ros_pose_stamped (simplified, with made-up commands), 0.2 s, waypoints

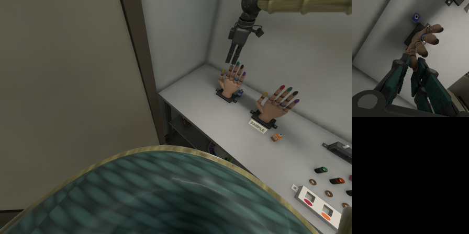R 789 16 996, 3 0 -100, -100 0 -3, 15. Camera 115 29 1366, 51 23 -83, 41 -91 0
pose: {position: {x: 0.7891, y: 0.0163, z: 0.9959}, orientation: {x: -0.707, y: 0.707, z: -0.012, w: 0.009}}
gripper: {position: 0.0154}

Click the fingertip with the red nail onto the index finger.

pose: {position: {x: 0.7896, y: 0.0160, z: 0.9914}, orientation: {x: -0.707, y: 0.707, z: -0.012, w: 0.009}}
gripper: {position: 0.0013}
